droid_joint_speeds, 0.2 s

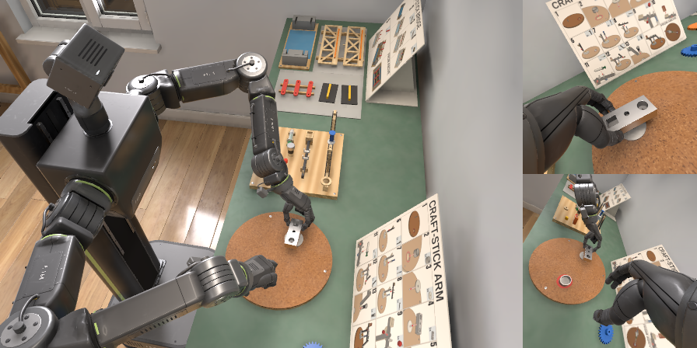R joints 134 67 -128 111 -61 53 157, 479 -241 197, 0 0 -100, 56 83 0, 47, tips 13 10 104, 20 69 106, 5 69 105, -9 34 55, -18 33 50. L joints 91 35 -110 110 43 -49 99, 530 22 35, -2 -34 -94, -100 8 -1, 29, tips 13 -18 104, 20 -59 105, 5 -60 105, -9 -36 47, -18 -35 43. Torso joints 653. Base. Camera 604 -599 1014, -16 62 -77, 98 20 -5

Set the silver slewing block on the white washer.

[0.00, 0.00, 0.00, 0.00, 0.00, 0.00, 0.00, 0.42, 0.000, 0.000, 0.000, 0.000, 0.000, 0.000, 0.000, 0.000, 0.000, 0.000, 0.000, 0.000, 0.000, 0.000, 0.000, -0.06, 0.01, -0.01, -0.02, -0.07, 0.02, 0.01, 0.82, 0.000, 0.000, 0.000, 0.000, 0.000, 0.000, 0.000, 0.000, 0.000, 0.000, 0.000, 0.000, 0.000, 0.000, 0.000, 0.000, 0.000, 0.000, 0.00]
